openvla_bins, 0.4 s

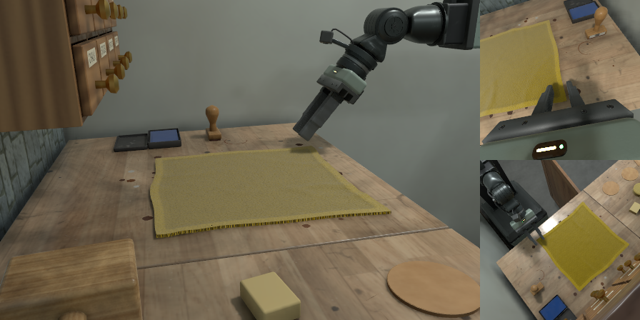R 130 -60 871, -60 78 17, -16 -32 93, 32. Camera 1140, -3 -95 -32

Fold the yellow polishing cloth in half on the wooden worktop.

129 145 135 134 138 98 74
